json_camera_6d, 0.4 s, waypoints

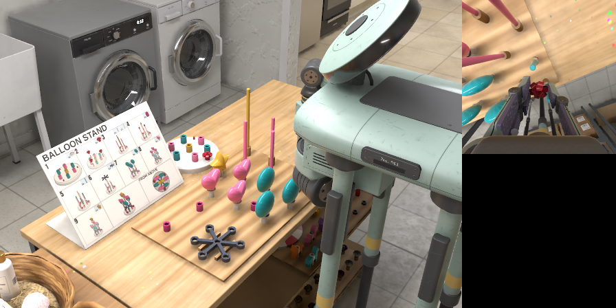R 250 -37 1741, 0 84 54, 90 -24 36, 31. Base. Camera 1068, -1 -84 -54
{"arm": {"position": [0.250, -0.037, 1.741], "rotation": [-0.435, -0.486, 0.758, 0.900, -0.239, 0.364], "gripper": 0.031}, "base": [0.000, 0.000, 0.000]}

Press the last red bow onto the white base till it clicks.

{"arm": {"position": [0.208, -0.126, 1.784], "rotation": [-0.340, -0.506, 0.793, 0.940, -0.190, 0.282], "gripper": 0.000}, "base": [0.000, 0.000, 0.000]}
